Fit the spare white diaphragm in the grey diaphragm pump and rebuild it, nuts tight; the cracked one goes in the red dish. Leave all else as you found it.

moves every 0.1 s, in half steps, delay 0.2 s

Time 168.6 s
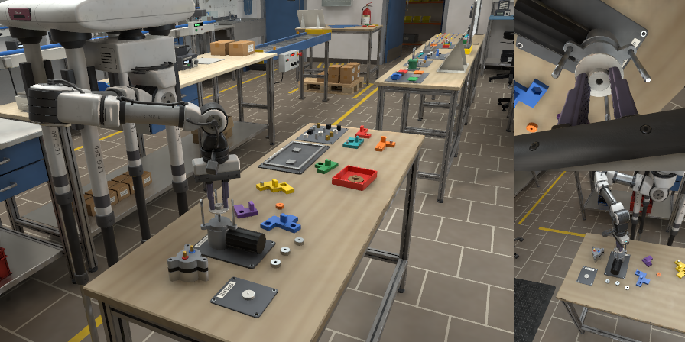C523 R472632504500600500403500475023e383559495

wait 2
R498500502
R498502502
R500506502
R500510500
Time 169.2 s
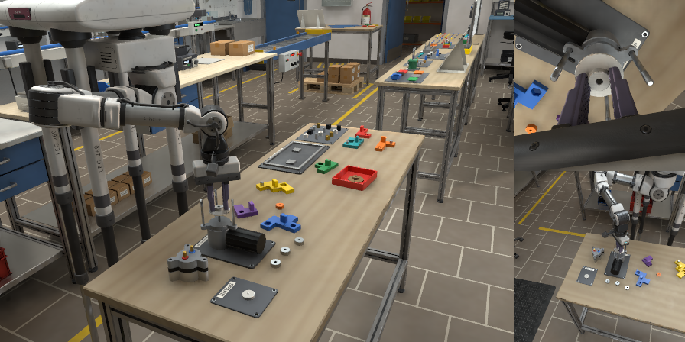C523 R472632505500600500403500475023e383560495

R500512500
R500512500
R500510500
R500510500
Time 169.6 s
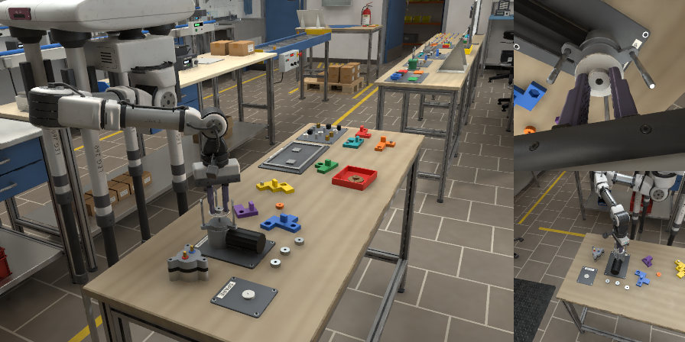C523 R472634505500600500403500475023e383561495

R500512500
R500512500
R500512500
R500512500
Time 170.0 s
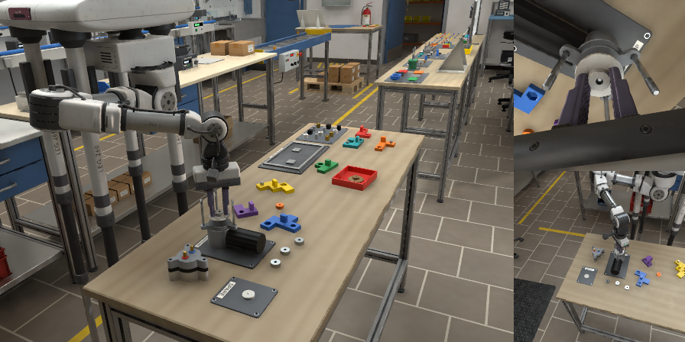C523 R472636505500600500403500475023e384562494

R500512500
R500510500
R500510500e504498500
R500510500
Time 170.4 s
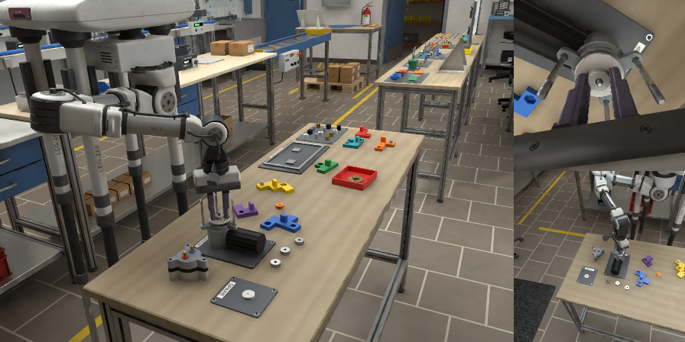C523 R472639505500600500403500475023e384563494

R500512500
R500500500
hold
hold
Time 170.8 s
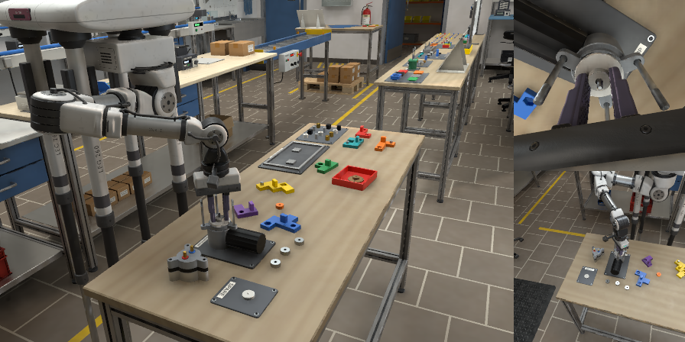C523 R472640505500600500403500475023e384563494

hold
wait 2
R500500500500500500510
hold
hold
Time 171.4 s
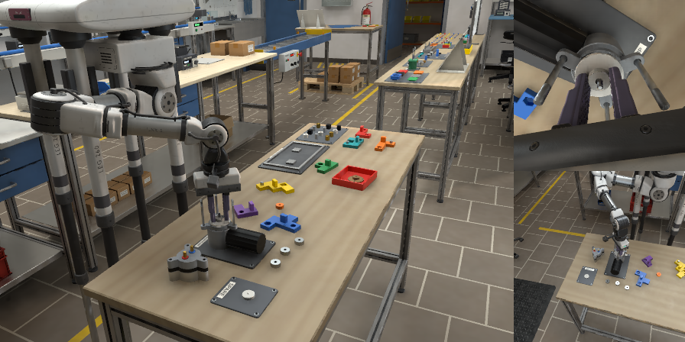C523 R472640505500600500403500475023e384563494

hold
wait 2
R500494500
R500478500
R500456500
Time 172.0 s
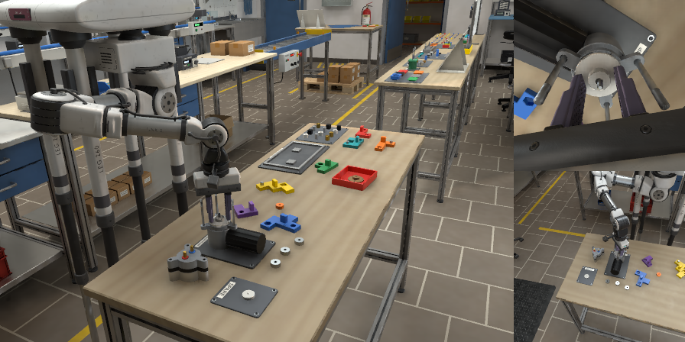C523 R472640505500600500403500475033e384563494

R500436500
R500424500
R500418500e496456514
R504426504
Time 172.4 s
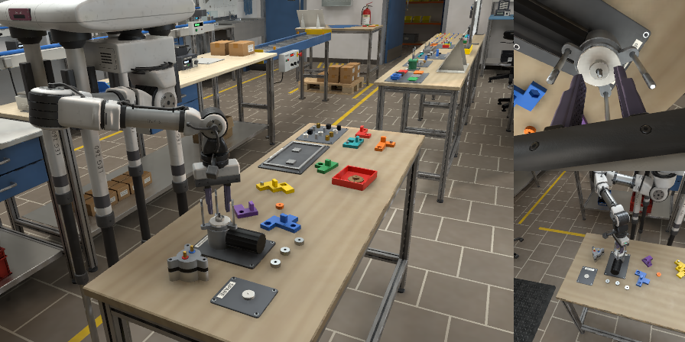C523 R472632505500600500403500475033e383560495

R514446518
R531474536
R549500559e566482479
R565520577e592486471
